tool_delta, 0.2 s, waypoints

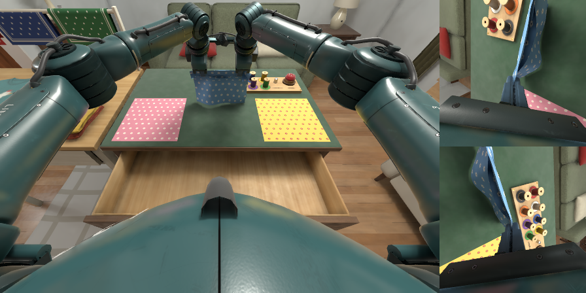R 76 304 602, 0 88 48, 2 -48 88, 2. L -65 305 602, 0 88 48, -1 48 -88, 2. Base. Head 0 52. Camera 1238, 0 79 62, 100 0 0

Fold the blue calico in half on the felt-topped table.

R500495512500500500503 L500505512500500500503 B500500500
